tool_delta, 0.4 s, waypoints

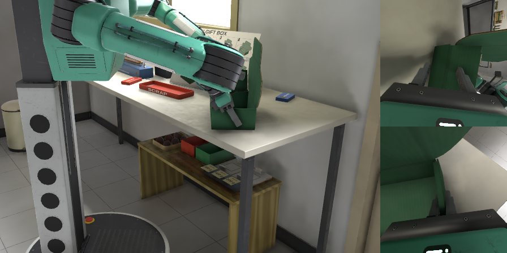R 165 454 1264, 52 86 0, -2 2 -100, 9. L 161 384 1548, 43 59 -69, -1 -76 -65, 60. Base. Camera 483, 0 35 94, 100 0 0

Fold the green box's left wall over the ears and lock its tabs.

R500499501499501498491 L489519532501507501500 B500500500
